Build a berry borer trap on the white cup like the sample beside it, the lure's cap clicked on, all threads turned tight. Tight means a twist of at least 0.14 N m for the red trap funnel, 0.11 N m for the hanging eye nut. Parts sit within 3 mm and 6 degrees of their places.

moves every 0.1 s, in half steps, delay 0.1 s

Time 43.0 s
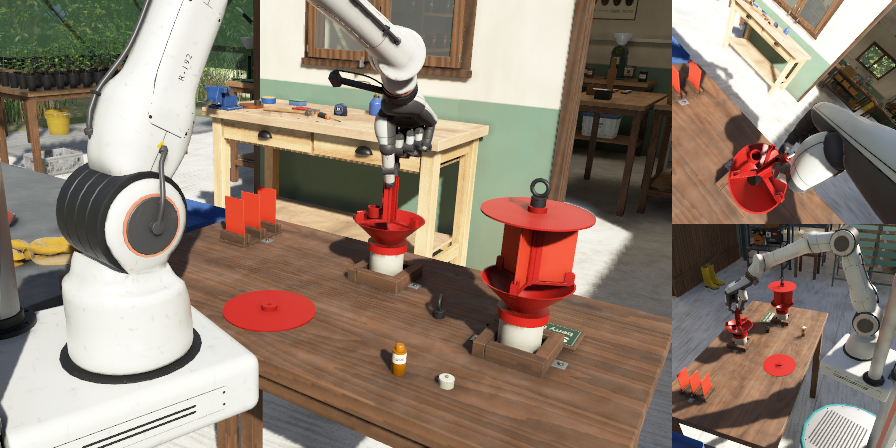C518 R532576567501600505533495594006t521548676i522586678m510564589r486560580l469559572e464477457

R501496497501532497500
R498496496499530498500
R498496496499530498500
R499496498499530498500
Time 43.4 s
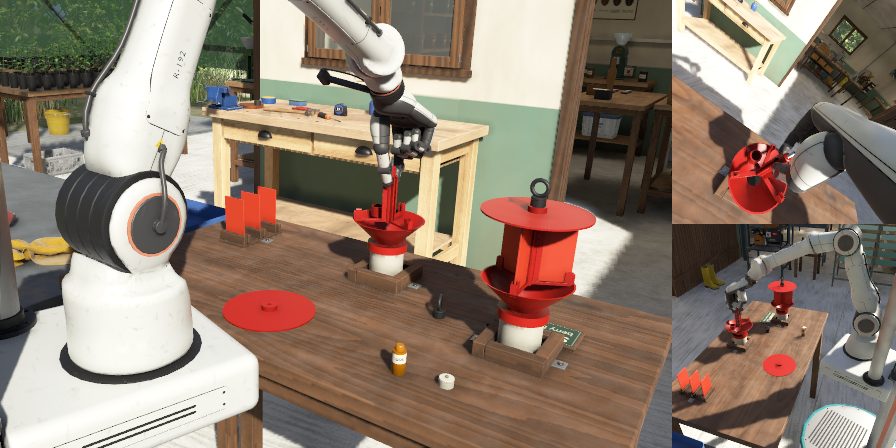C518 R532576567502600504555495584006t521548676i522586678m510564589r485561579l469560572e460475456

R499496498499530498500
R499496498499532498500
R500496496499536498500
R501496497499542498500
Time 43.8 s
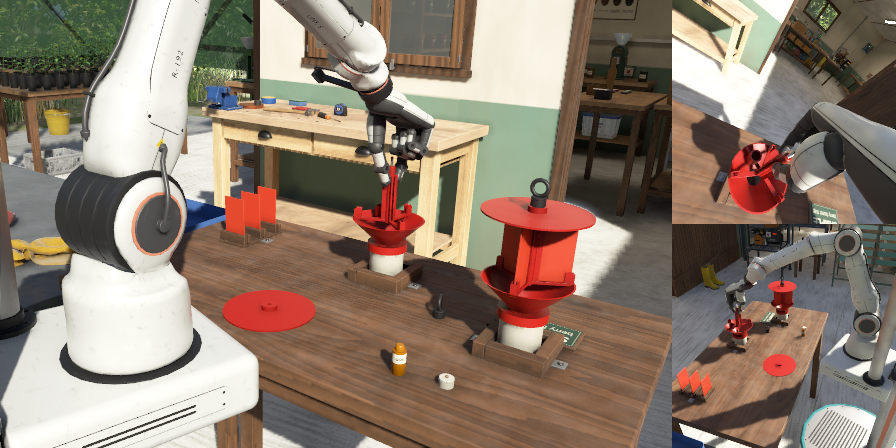C518 R532577567503600504573495568006t521548676i522586678m510564589r485561579l469560572e458475457

R499496498499552498500
R499496498499564498500
R501496497499568498500
R501496497499564498500
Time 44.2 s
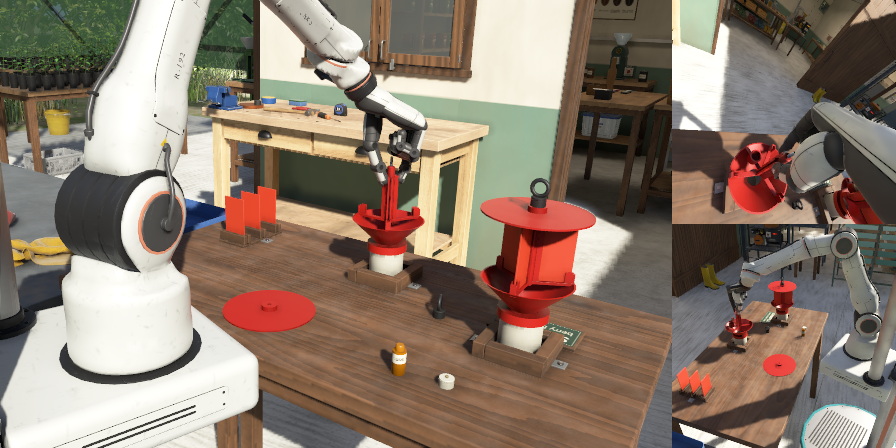C518 R532577567504600503595495532006t521548676i522586678m510564589r485561579l469560572e457477462

R501496497499554498500
R499496498497544499500
R498496496497536499500t509537485
R498498496497532499500
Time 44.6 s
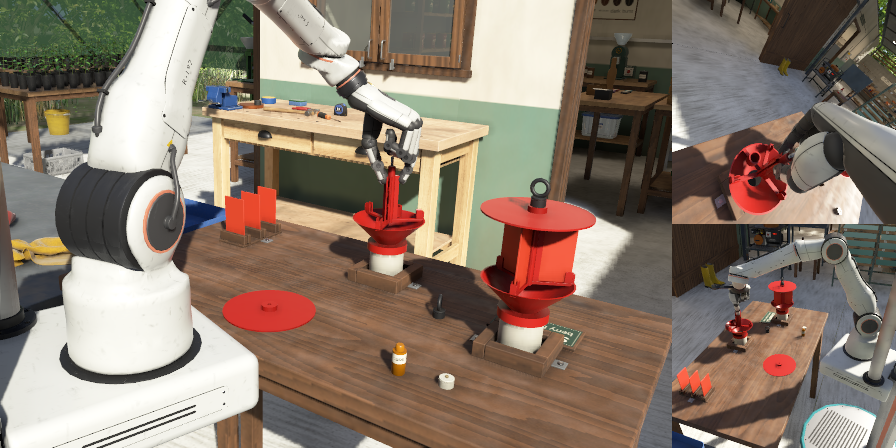C518 R532577567505600501600495495006t517548676i522586678m510564589r485561579l469560572e458481471

R501498497498532501500
R501498497498532501500
R500498496500532500500
R498498496500534500500
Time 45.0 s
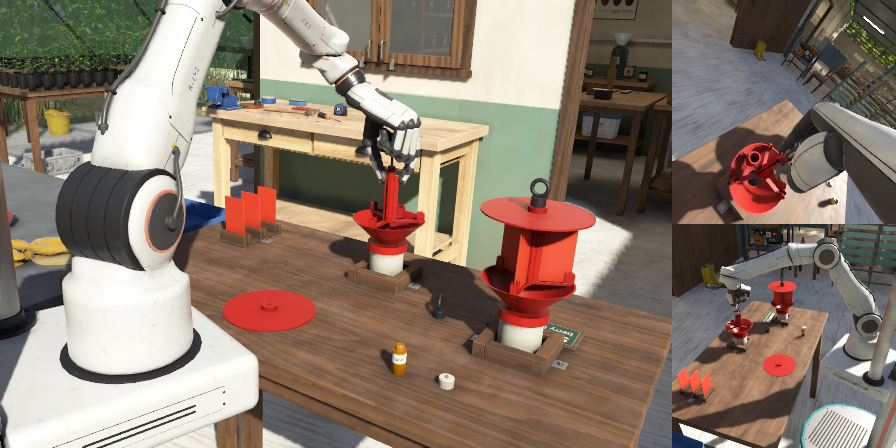C518 R532577567505600499595495468006t517548676i522586678m510564589r485561579l469560572e460487479

R498498496498526501500t512537485
R499498498498512501500
Rt517537485
hold
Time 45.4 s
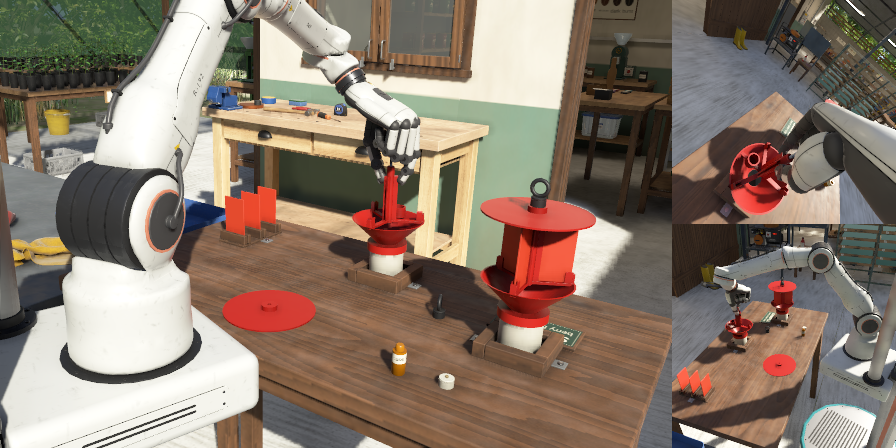C518 R532577567505600498591495459006t514548675i522586678m510564589r485561579l469560572e461490483

hold
Rt509519494i503482494
Rt499500500i500499500
R500496496t500499500i500501500
Rt500499500i499502500
R500496496500500500500t501499500i499502500
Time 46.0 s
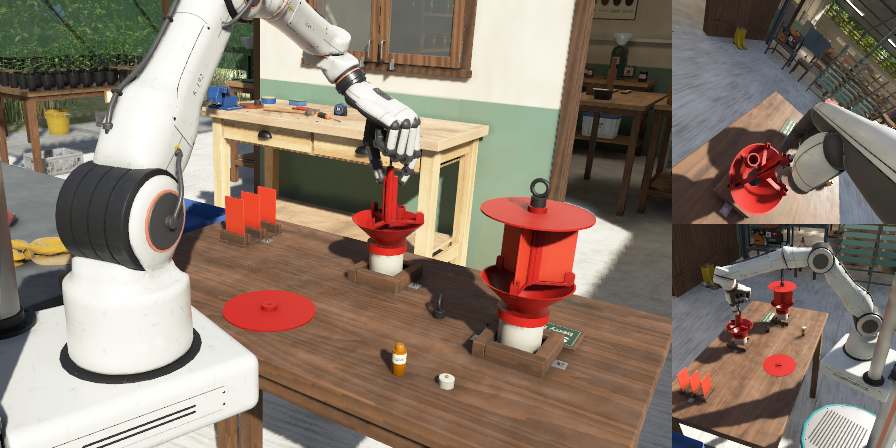C518 R532576567505600498591495458009t513545676i522588678m510564589r485561579l469560572e461490483

Rt501498500i499502500
R498496496t504490500i500509499m500497504r500498505l501498504
R499494498t506487500i500515499m500499505l500498504
R499480498t506490501i500511500m499498511r500497510l501497508
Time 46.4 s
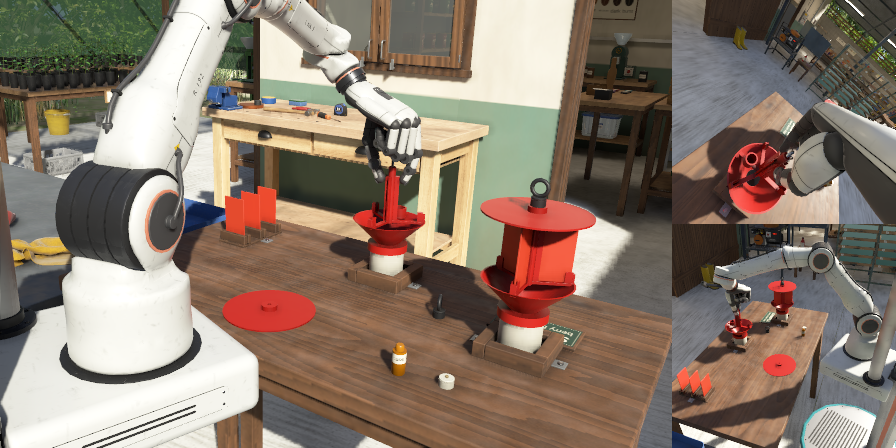C518 R532576567505600497591495459017t516540676i522594677m510563591r485560582l469558574e461490483

R500464496i500504501m499500509l500499505
R500440496m499500509r500500505l501500504
R498426496500502500500t501500500i500498500m500499505r500500503l501500502
R498432496m500500503r500500503l501500502
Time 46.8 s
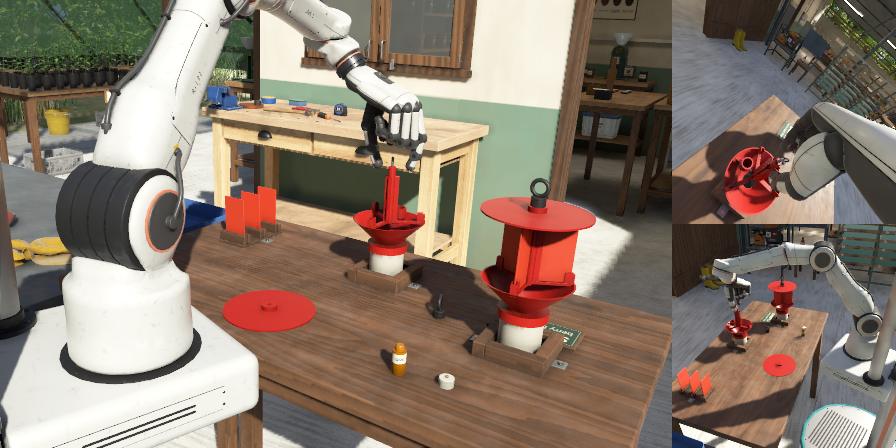C518 R532566567505600498591495458029t520532677i522602678m509562602r486558590l469557581e460489481

R499452498500502500500m500500502l500500502
R501476497r500500502l500500502
hold
R500498496l501499501
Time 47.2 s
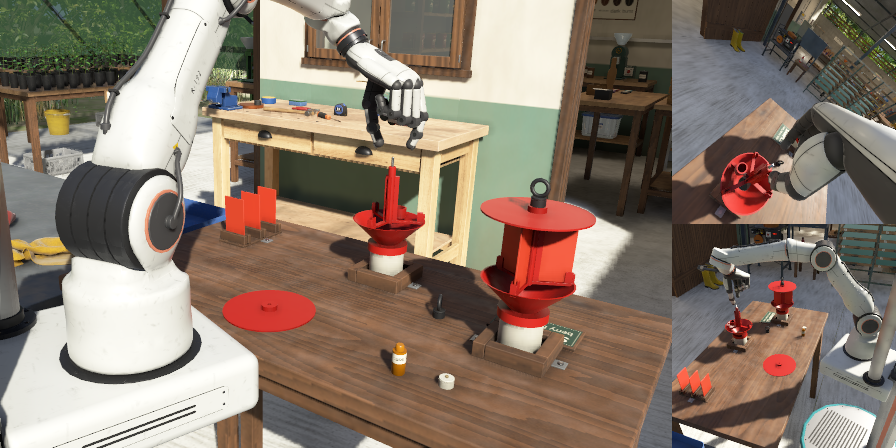C518 R532558567505600498590495457028t521532676i522601678m509561605r486558593l469556583e460488481

Rl501499501
hold
Rt500495501i500507501m500500506
Rt500481503i500522503m498507531
Rt501468502i506532502m497538561
Rt501460498i509533499m499571563
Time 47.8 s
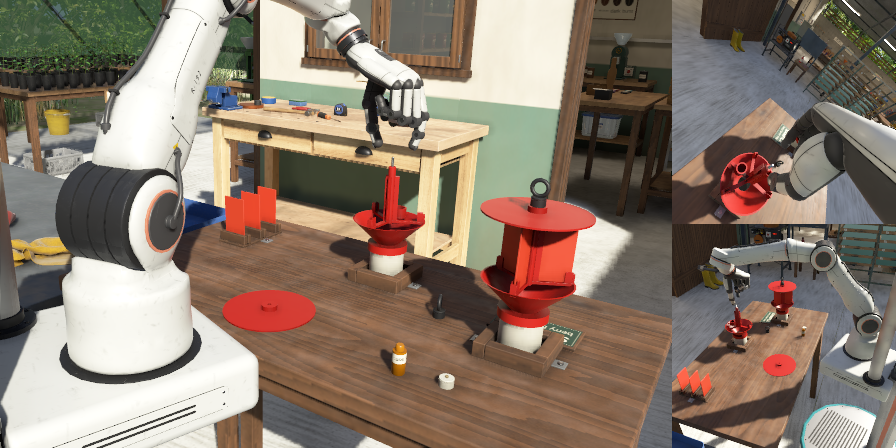C518 R532558567505600498590495457039t521526678i522611680m508561615r486558594l470555584e460488481

Rt501470496i507522497m502571538
Ri507514497m502551511
Rm502524500
hold
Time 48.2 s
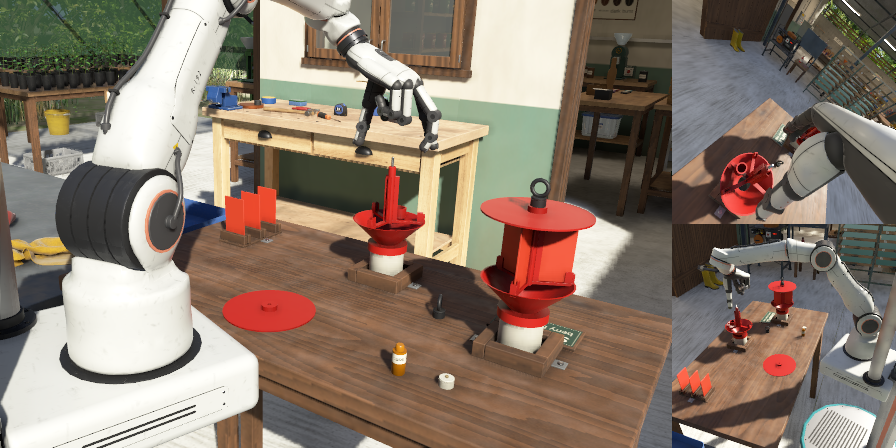C518 R532558567505600497590495457135t522486676i531645678m508638678r486558594l470555584e460488481

R496498495t500502501i500498501m500496500
R476498491500498500500t500508501i500492500m500488500
R456498480500496500500t500512501i500489500m500488500
R449496455500486500500t500513501i500490499m500488500
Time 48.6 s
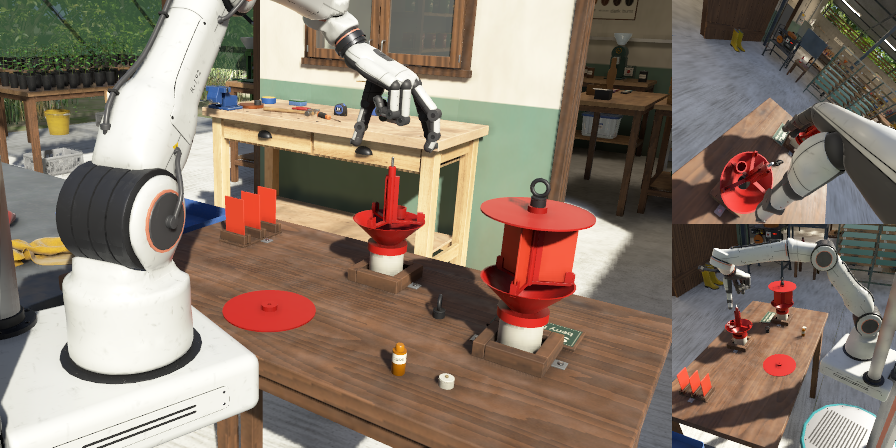C518 R529558566505600498591495458130t522488676i534640679m509639678r486558594l470555584e457486478

R452496431500476500500i500490500m500488500
R470496413500468500500i500488500m500488500
R492498403500462500500t499503498i500488500m500488500
R508498396499458503500t499508499i500489500m500488500
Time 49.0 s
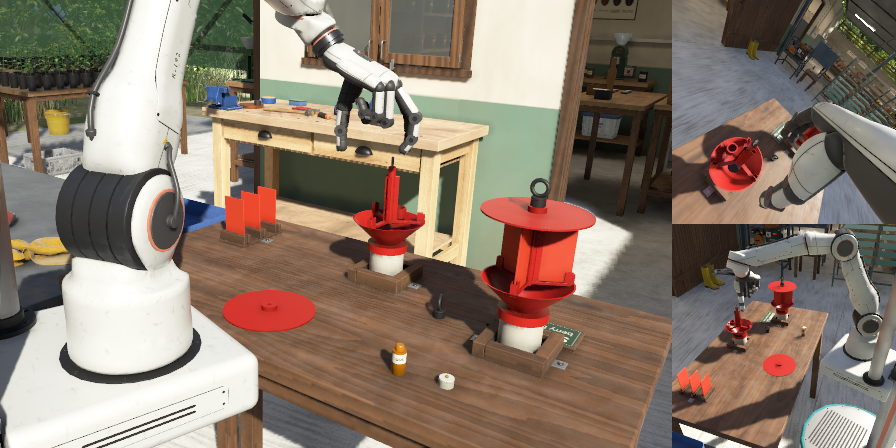C518 R521558553506600499596494474106t522500677i534628678m509626678r486558594l470555584e451476461

R516498392499454503500t500511500i500488500m500488500
R518498392500454500500t500512500i500488500m500488500
R520498386499454498500t500512500i500488500m500488500
R519498384497452499500t500511500i500488500m500488500
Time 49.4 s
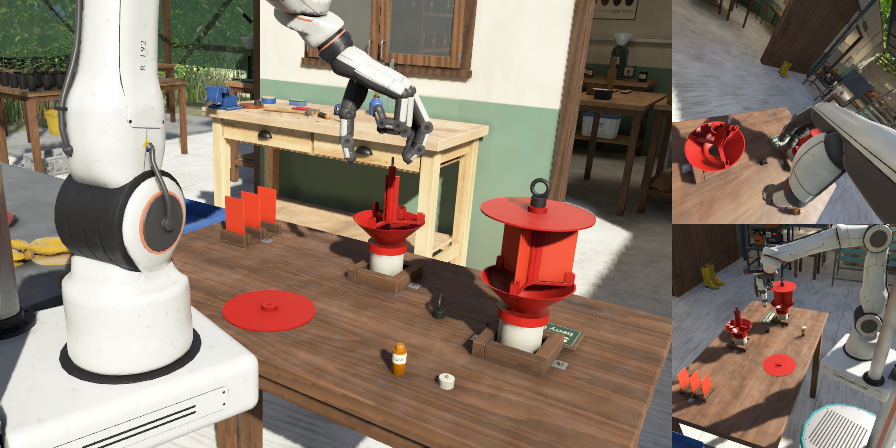C518 R524558531505600501600495508079t521511677i534612678m509611678r486558594l470555584e442469433

R516498399498458501500t500511500i500489500m500495500
R516498417500466500500t500511500i500495500m500495500
R515498430499470498500t500511500i500497500
R511498441497474499500t500499500m500499500
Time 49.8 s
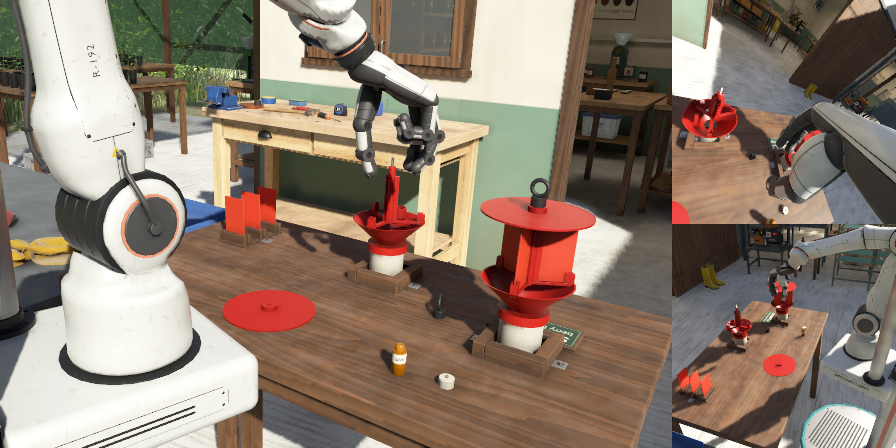C518 R528558509504600503591495540054t521525677i534599678m509601678r486558594l470555584e428470416

R509500446498478501500t501508499i500494499m500494499r500500498l500500499
R509500450500480500500t500503500i500499500m500499500r500499500l501500500
R509500452500480500500t500505500i500501500
R509500452498480501500t500505500i499500500m500500499
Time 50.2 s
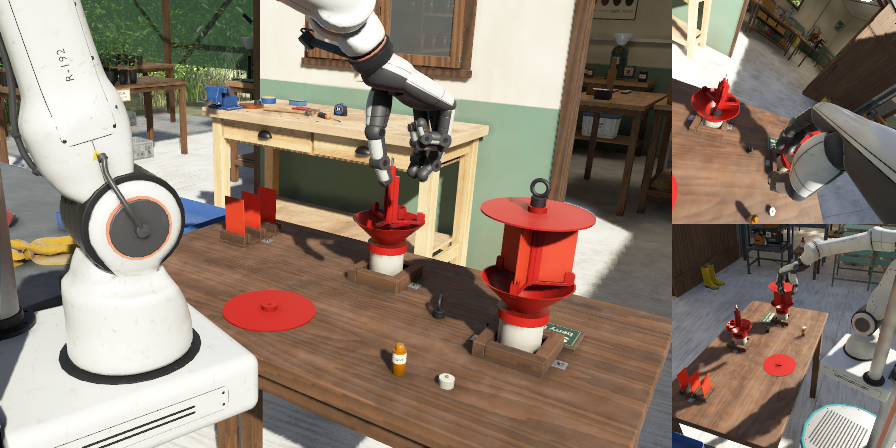C518 R530558497504600503583494556042t522533676i534595678m509596677r486557593l470555584e420472415

R510500449498478501500t500502500i500501500m500502500
R510500448498478501500i500501500
R511500445498476501500m500502501
R512500442498474501500
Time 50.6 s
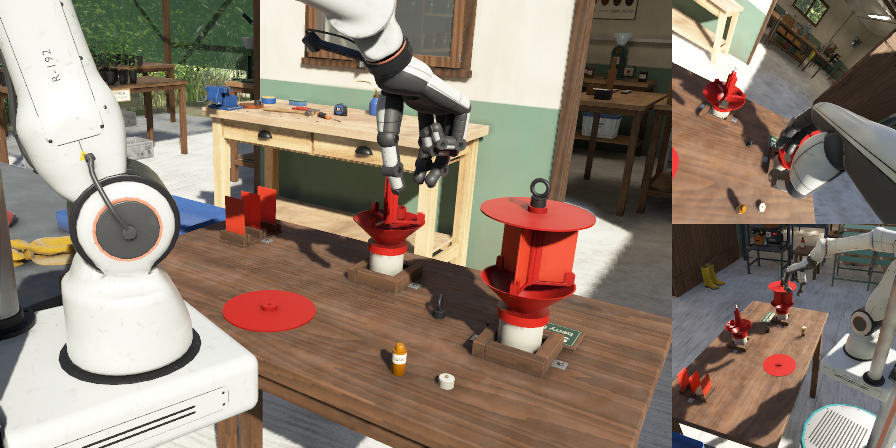C518 R532558486504600504573494569041t522536676i533597678m509598677r486557594l470555584e416472419

R513502435498472501500
R514506428498470501500
R519518424499466503500
R525538423499466503500
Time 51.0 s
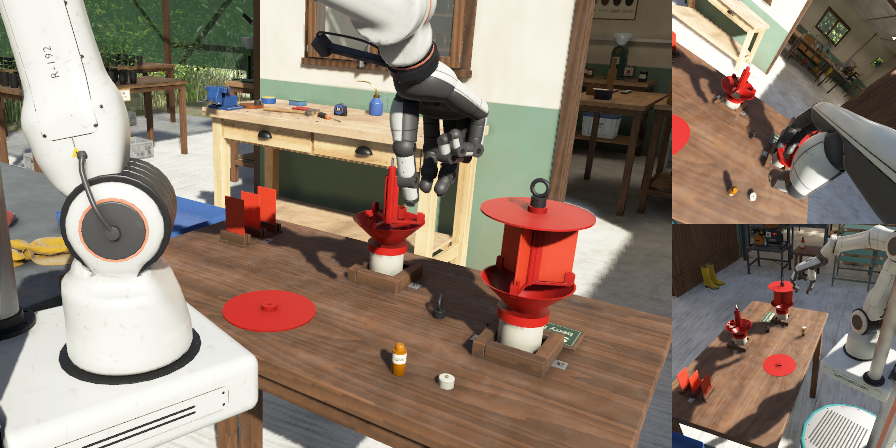C518 R535558470504600505554494584042t522535677i533598678m509599678r486557594l470555584e422470428

R532570438498472501500
R534596459496480502500
R532610484497488503500
R530616500498496501500
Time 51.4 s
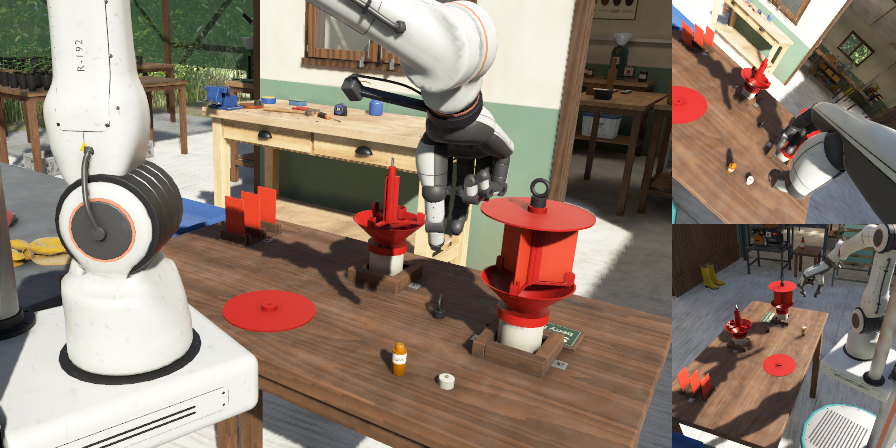C518 R543575459502600506537494593042t522535677i533598678m509598678r486557594l470555584e444469428

R528616505
R527612506
R525606507
R522594506
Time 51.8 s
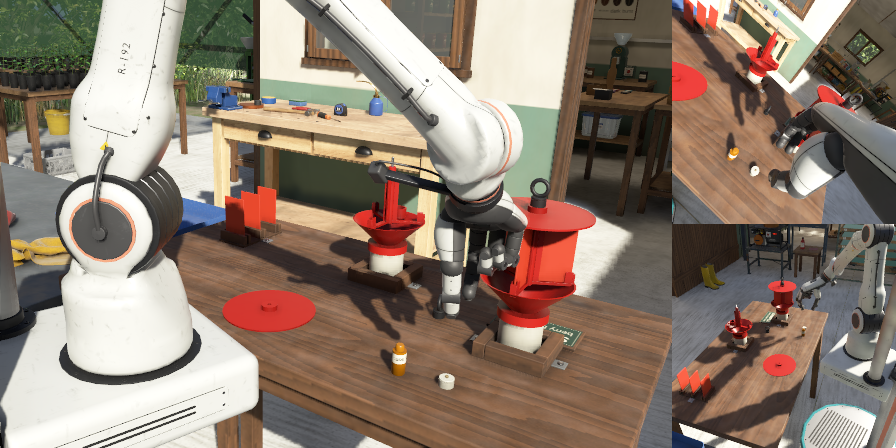C518 R548597460501600505537495593042t522535677i533598678m509599678r486557594l470555584e460471428

R515570504
R508544503
R503522501
hold
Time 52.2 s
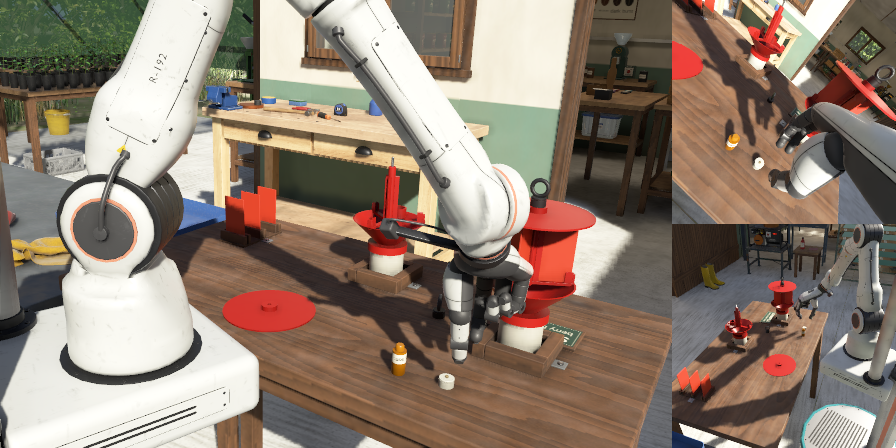C518 R552613460501600505537495593042t522535677i533598678m509599678r486557594l470555584e474475427

hold
R498498501
hold
hold
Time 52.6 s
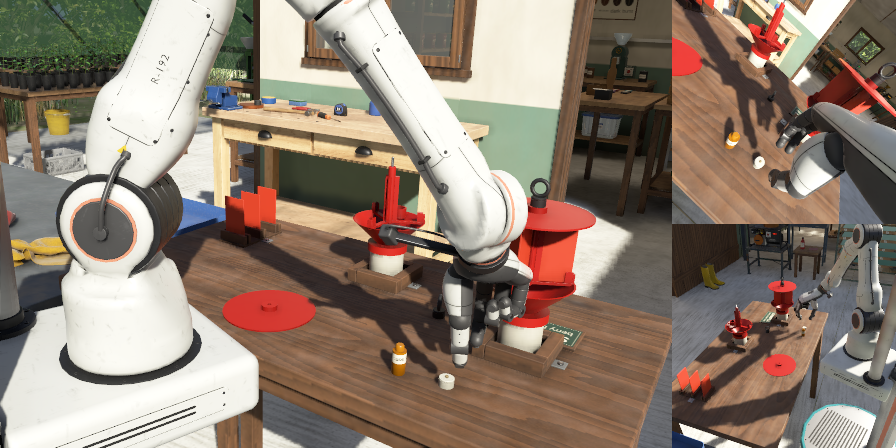C518 R553614461502600505537495593042t522535677i533598678m509599678r486557594l470555584e474475427

hold
hold
R498500501
R498502501
hold
R498500501
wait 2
R486518504
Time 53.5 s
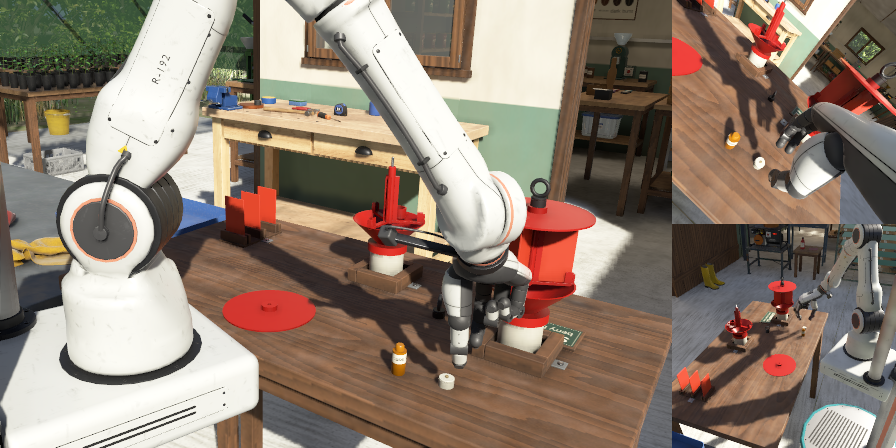C518 R552614461502600505537495593042t522535677i533598678m509599678r486557594l470555584e474476427

R475538509
R474552511
R480552509
R488540503
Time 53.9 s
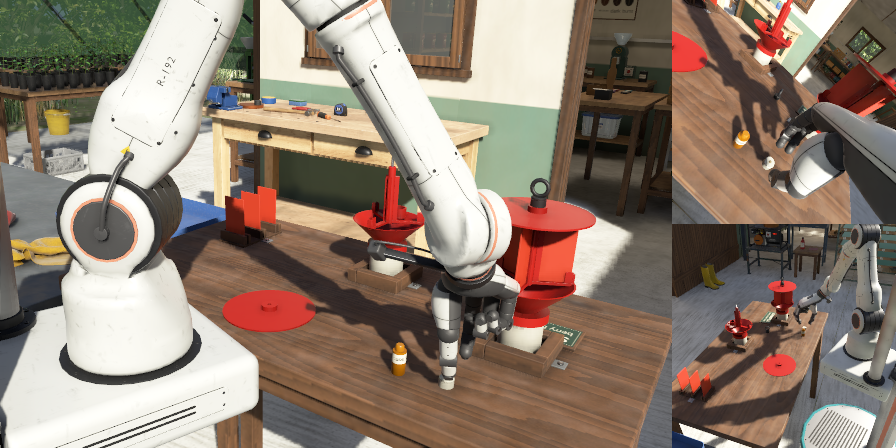C518 R548623463502600505537495593042t522535677i533598678m509599678r486557594l470555584e480478428

R496528500
R497514499
R498504501
hold
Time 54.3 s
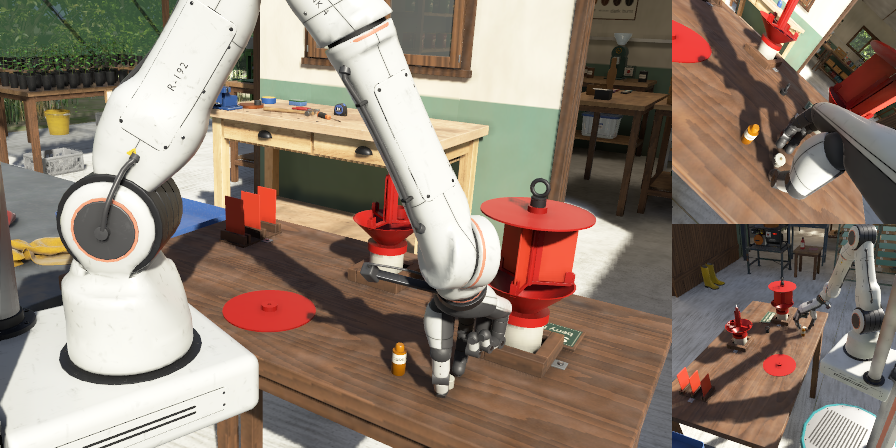C518 R547628463502600504537495593042t522535676i533598678m509598678r486557594l470555584e482479428

Rt499499500
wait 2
Rt500504500i500496500m500495500
hold
Ri500496500m500495500
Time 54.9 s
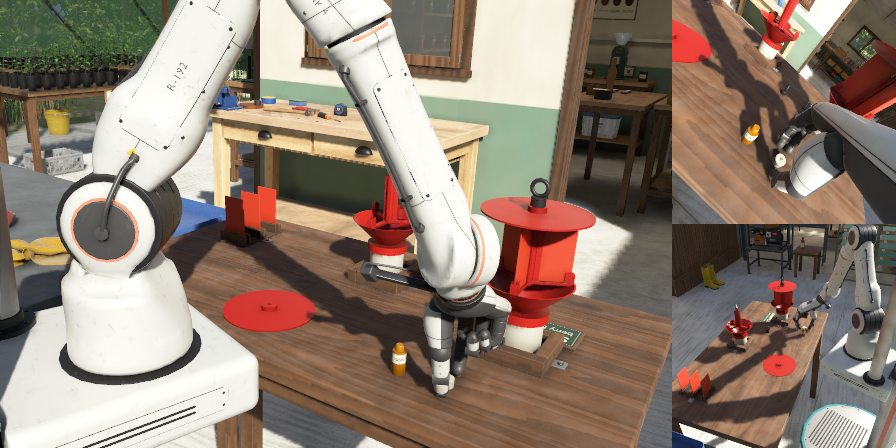C518 R547628463502600504537496593041t521535676i533597678m509598678r486557594l470555584e482479428

Rt500504500i500495500m500495500
Rt500505500m500495500
Ri500495500m500495500
Rt500506500i500495500m500495500
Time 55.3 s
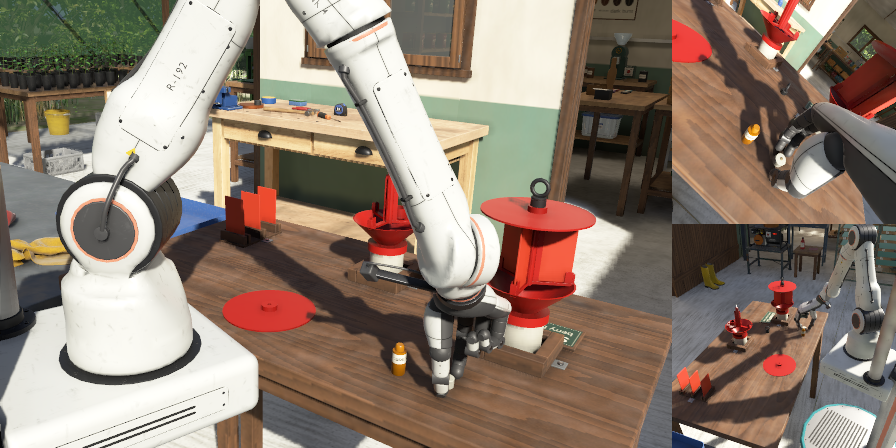C518 R547628463502600504537496593034t521536677i533591678m509590678r486557594l470555584e482479428

Rt500507500i500495500m500495500
Ri500495500m500495500
Rt500508499i500495500m500495500
Rt500509499i500495500m500495500
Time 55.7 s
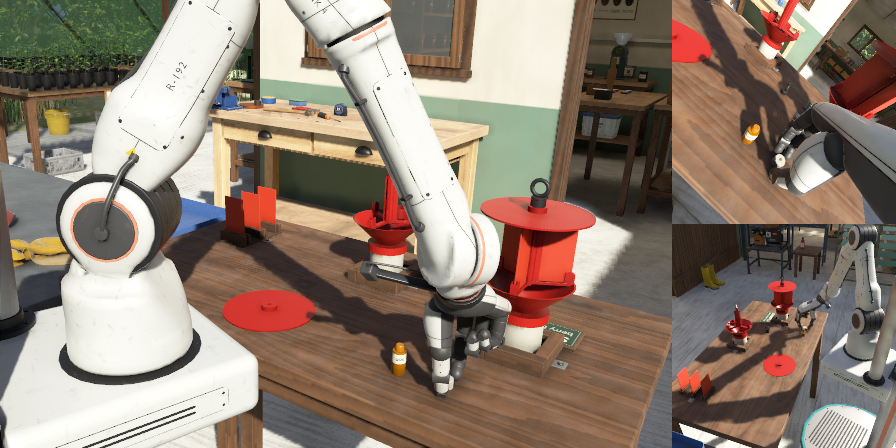C518 R547628463502600504537496593025t522539677i533585678m509584678r486557594l470555584e482479428

Rt500509499i500495500m500494500
Rt500504500i500495500m500494500
Rt500506499i500498500m500498499
Rt501513496i499496498m500496497r500501497l500501498
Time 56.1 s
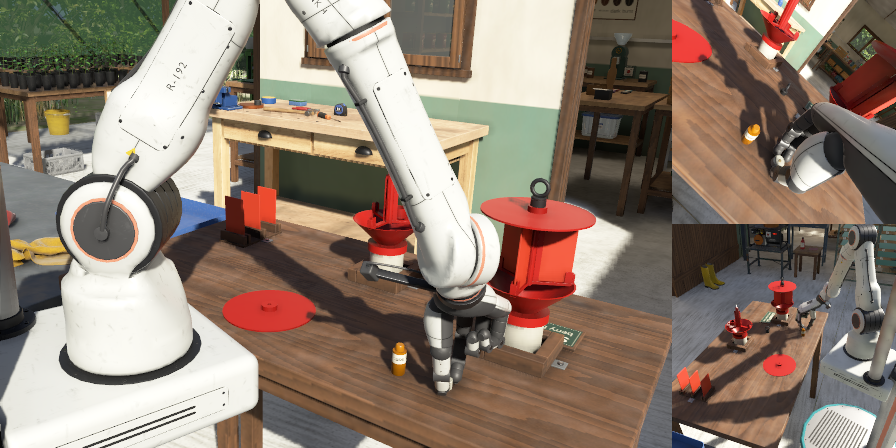C518 R547628463502600504537496593016t521542678i534580679m509579679r486557594l470555584e482479428

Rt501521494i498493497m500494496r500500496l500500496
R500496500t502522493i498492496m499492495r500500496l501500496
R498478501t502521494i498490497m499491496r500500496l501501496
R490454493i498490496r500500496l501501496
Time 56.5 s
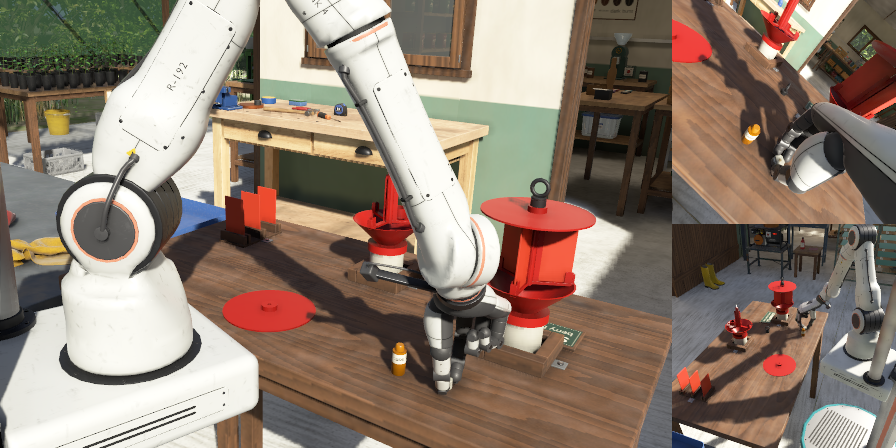C518 R547627463502600504537496593013t521545676i534581678m509579677r486557590l470556581e480478428

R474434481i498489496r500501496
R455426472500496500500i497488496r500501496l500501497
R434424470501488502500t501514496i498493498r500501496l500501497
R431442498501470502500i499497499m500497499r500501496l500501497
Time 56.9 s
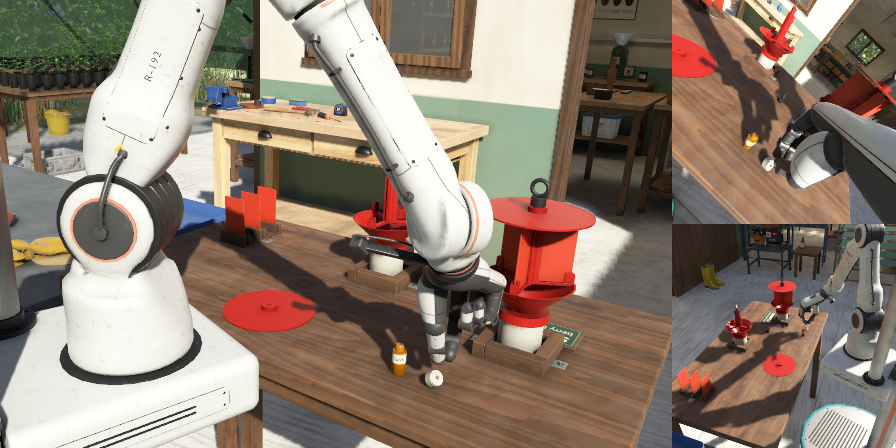C518 R542615459503600505536495593000t523559673i532573676m508571675r486557585l470557577e468473427

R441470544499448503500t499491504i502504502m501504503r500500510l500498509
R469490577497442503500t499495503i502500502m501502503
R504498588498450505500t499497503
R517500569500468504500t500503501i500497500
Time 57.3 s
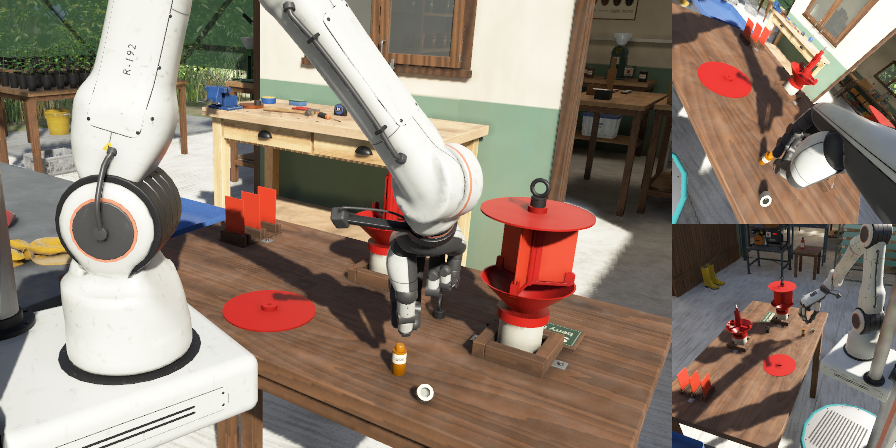C518 R530607469501600505500495600000t522553676i534575678m509574678r486557593l470556584e464472430

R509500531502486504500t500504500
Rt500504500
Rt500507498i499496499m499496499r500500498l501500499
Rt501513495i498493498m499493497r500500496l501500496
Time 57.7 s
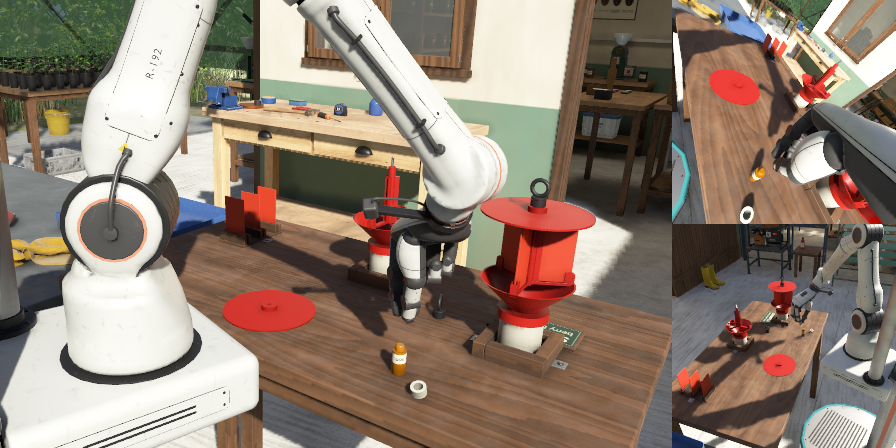C518 R532607475499600504489496599000t522557677i534573678m509573678r486557594l470556585e467473432

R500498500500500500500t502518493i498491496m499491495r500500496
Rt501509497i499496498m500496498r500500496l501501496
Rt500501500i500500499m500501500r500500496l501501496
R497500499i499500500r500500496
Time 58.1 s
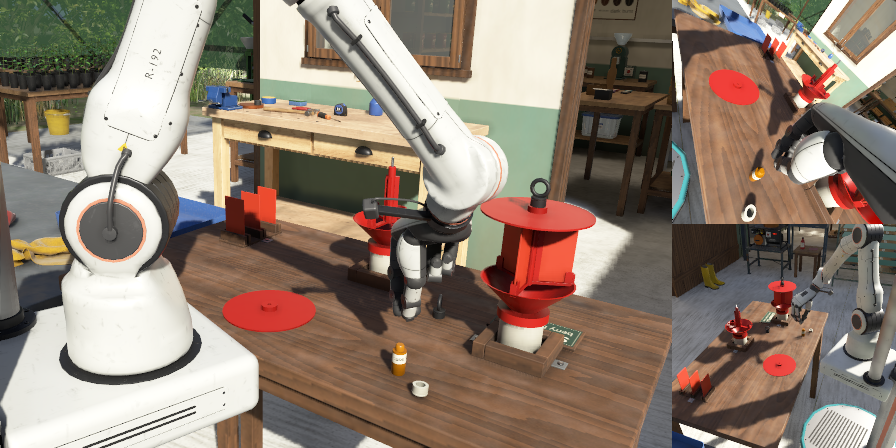C518 R532606475499600505489495599000t522559676i534571677m509571677r486557589l470556581e467473432

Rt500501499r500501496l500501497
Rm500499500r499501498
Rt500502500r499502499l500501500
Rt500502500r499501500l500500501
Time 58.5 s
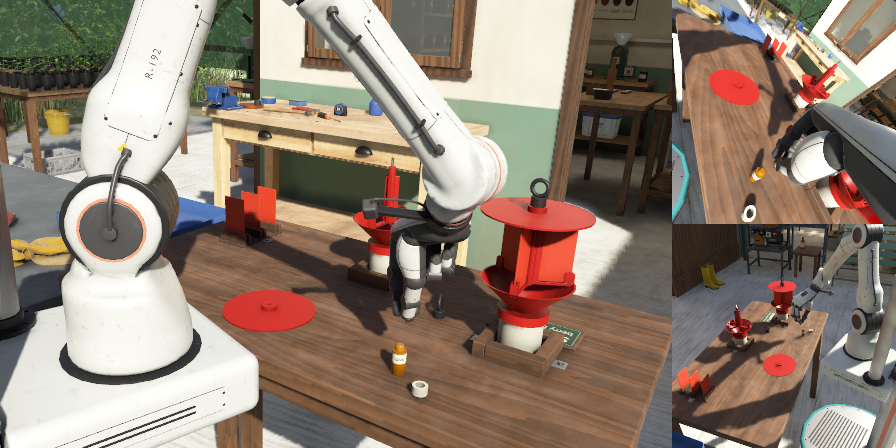C518 R532607475499600505489495599000t521558676i533573678m509573677r486558585l470557576e467473432

Rr500501501
Ri500499500
Rt500494502i501510503m500498498
Rt501479504i501531506m498485478r500499501l501499501
Rt498453504i495556503m499482452r500500503l501499502
Rt501447501i492554498m500491441r500497505l501498504
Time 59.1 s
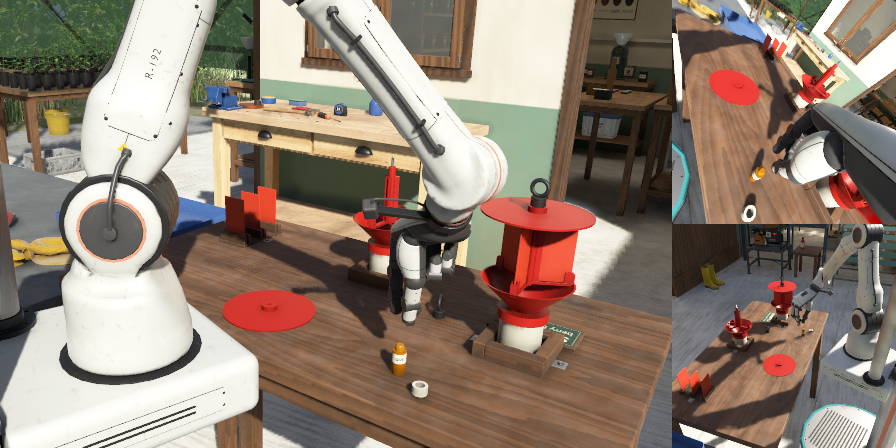C518 R532607475499600505489495599023t521537681i534605684m507557653r486558587l470557578e467473432

Rt501455497i490540494m501505453r500498505l500499506
Rt501468494i492523494m501508477r500499504
Rm501504492
Rr500501502
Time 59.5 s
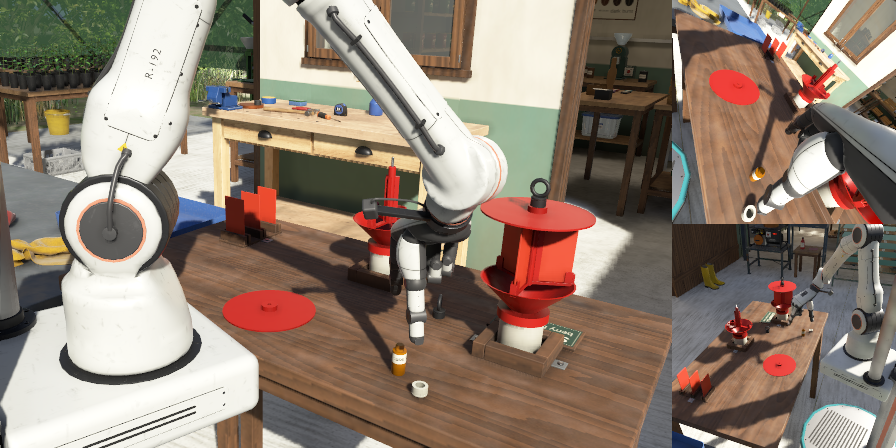C518 R532607475499600505489495599093t522489677i523646677m508561607r486556592l470556584e467473432

R501500497499502503500t500504501i499497501
R509508481499518512500t500511501i500491501
R521516462499536522500t500512501i500488501
R529522446501550532500t500511500i500488500
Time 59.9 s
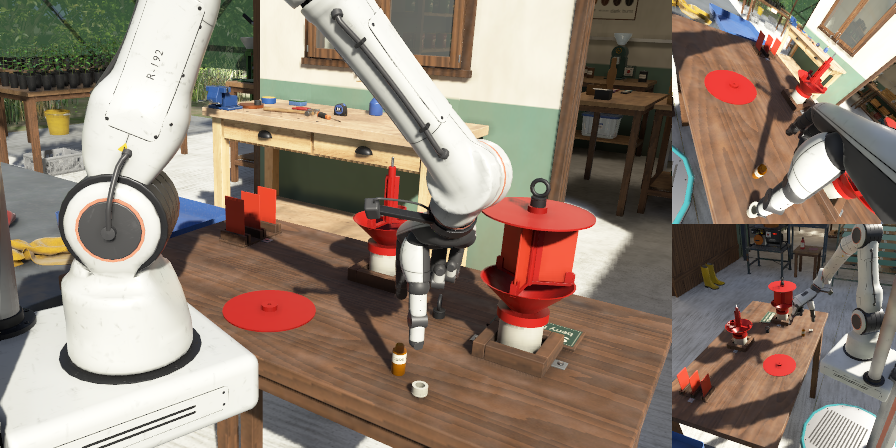C518 R533608473493600504499496600086t522493677i522639678m509562606r486557594l470556584e469473431

R532528438504558538500t499511500i499489500
R530530434508560538500t499512500i499489500
R529530432512560536500t500512500i500489500
R527530431517558534500t500511500i500489500
